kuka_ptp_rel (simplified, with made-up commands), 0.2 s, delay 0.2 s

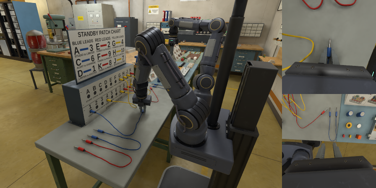R joints -19 -3 -35 82 -21 95 -27, 340 -422 311, 0 0 -100, 14 -99 0, 25. L joints -19 37 6 117 -21 26 -38, 382 9 16, 5 -27 -96, -98 -19 0, 13. Torso joints 524. Base. Camera 19 797 544, 39 -81 -43, -90 -44 1

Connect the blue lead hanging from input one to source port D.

R: PTP_REL {A1 0.02, A2 0.06, A3 -0.03, A4 -0.02, A5 0.04, A6 -0.02, A7 -0.03}
L: PTP_REL {A1 -3.01, A2 -5.15, A3 -1.96, A4 -1.64, A5 2.07, A6 4.94, A7 6.86}
L: GRIP(0.0)
